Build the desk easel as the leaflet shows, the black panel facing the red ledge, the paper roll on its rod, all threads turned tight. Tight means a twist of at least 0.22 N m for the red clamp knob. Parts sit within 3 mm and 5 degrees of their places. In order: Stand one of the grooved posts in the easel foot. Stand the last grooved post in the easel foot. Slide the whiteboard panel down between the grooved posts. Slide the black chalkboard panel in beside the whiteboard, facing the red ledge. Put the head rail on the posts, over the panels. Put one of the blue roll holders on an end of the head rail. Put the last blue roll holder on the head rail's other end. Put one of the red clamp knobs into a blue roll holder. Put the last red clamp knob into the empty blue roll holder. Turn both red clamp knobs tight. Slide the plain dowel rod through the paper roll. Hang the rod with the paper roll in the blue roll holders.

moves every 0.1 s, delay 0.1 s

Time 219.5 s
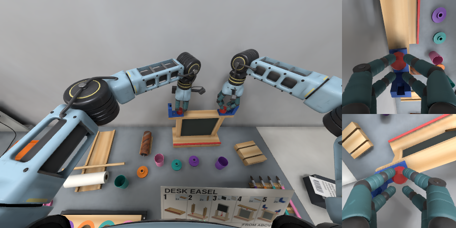C548 R570600353505600499406505535011t519487631i519514631m481514631r481486631e603546286 L512601351495600508493507401011t519515631i519487631m481487631r481514631e453548302 E500548

R499499499498455499500 L498500499505419494500
R499499498498455499500 L498499498505419494500
R499499498498456499500 L498499498505419494500
R499499499498456500500 L499500498505419494500
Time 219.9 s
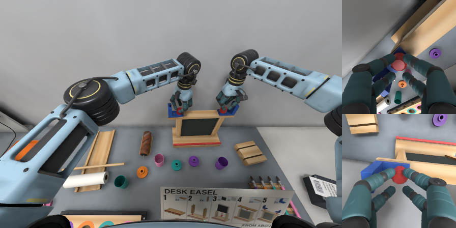C548 R570601353505600500402505480012t519486631i519514631m481514631r481486631e603545285 L512601351495600508580509441012t519514631i519486631m481486631r481514631e453548301 E500548

R499500499498456500500 L499500499505419494500e501506499
R499500499498455500500 L499500499504419493500
R499499498498455500500 L499499499504419493500
R499499498498455500500 L498500498504419494500
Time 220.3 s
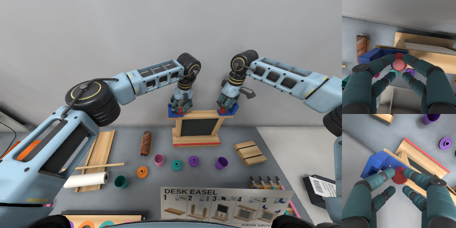C548 R570601353505600500420504441012t519486631i519514631m481514631r481486631e603545285 L512601351494600508599505515012t519514631i519486631m481486631r481514631e453549301 E500548

R499499498498456500500 L499499498505419494500
R499499499498456500500 L499499498505419494500
R499499499498456500500 L499499498505419494500
R499499499498455499500 L498500499504419494500
